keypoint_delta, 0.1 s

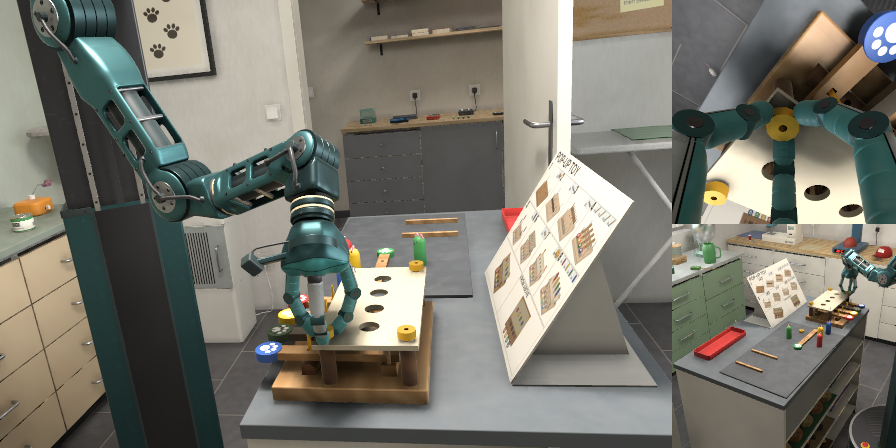R -53 355 704, -1 100 0, 4 0 100, 20, tips 0 -18 152, 15 9 152, -17 10 152. Base. Camera 466, -3 28 96, 100 10 0

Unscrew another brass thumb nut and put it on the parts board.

R501500501515499518489499483t500509496i490494494m509495496
